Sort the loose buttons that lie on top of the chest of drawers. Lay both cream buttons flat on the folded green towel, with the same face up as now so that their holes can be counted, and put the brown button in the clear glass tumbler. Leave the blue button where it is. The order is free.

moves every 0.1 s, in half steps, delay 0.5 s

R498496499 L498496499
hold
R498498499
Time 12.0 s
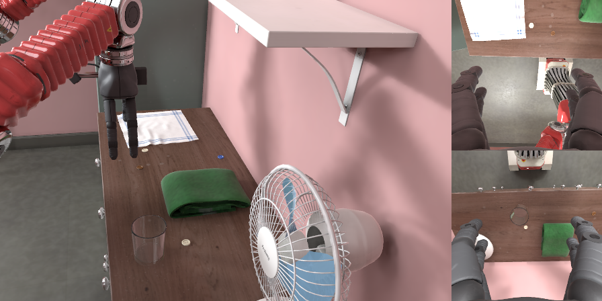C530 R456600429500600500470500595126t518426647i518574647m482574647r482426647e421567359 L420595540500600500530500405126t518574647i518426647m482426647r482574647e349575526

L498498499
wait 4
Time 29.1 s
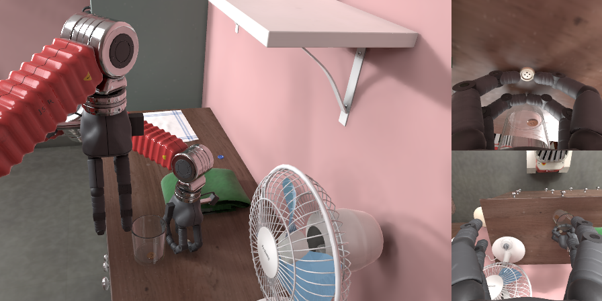C530 R463599379500600500470500595126t518426647i518574647m482574647r482426647e422575317 L486679435490599494554500416016t518516630i518484630m482494630r482506630e418615474

L498486499
L497470501500488500500
L497450503500474500500
L498434518500466500500
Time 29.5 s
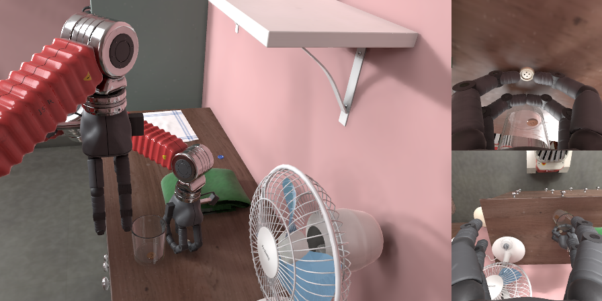C530 R463599379500600500470500595126t518426647i518574647m482574647r482426647e422575317 L486679435490599493554500416016t518516630i518484630m482494629r482506629e418615473

L500426538500464500500
L501438561500464500500
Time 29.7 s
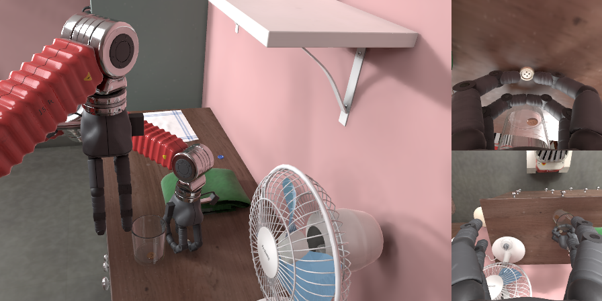C530 R463599379500600500470500595126t518426647i518574647m482574647r482426647e422575317 L486679435490599493554500416016t518516631i518484630m482494629r482506629e418615473

L503456583500462500500
L502476593499464502500
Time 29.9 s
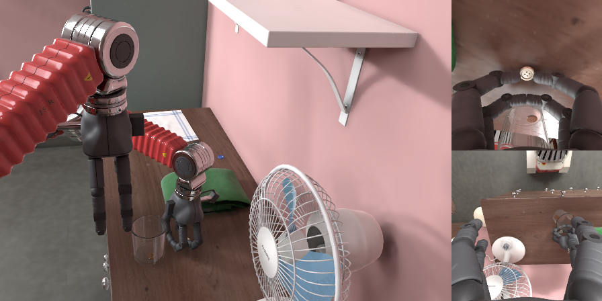C530 R463599379500600500470500595126t518426647i518574647m482574647r482426647e422575317 L486677435490599493556500417016t518516631i518484630m482494629r482506629e418614473

L502486597499464502500
L504490598500462500500
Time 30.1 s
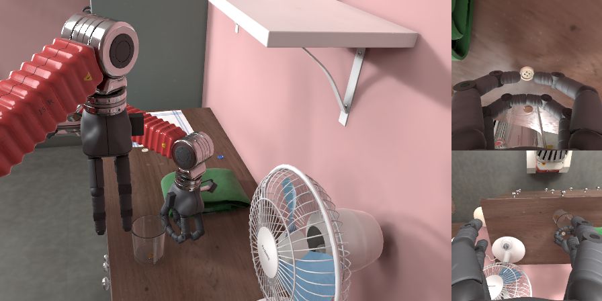C530 R463599378500600500470500595126t518426647i518574647m482574647r482426647e422575317 L486670436491599492566500425016t518516631i518484630m482494629r482506629e417611474

L503490595502464501500
L501496595502464501500e485496539
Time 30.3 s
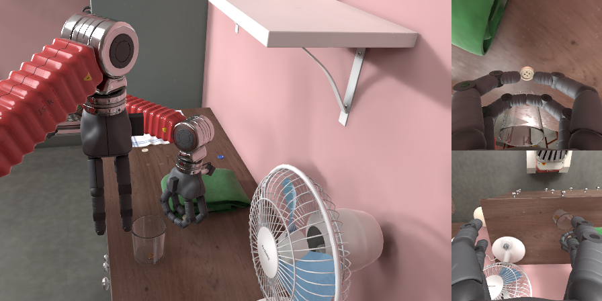C530 R463599378500600500470500595126t518426647i518574647m482574647r482426647e422575317 L487662444493599491578500437016t518516631i518484630m482494629r482506629e414606481

L502502587500464500500
L502510566501468498500
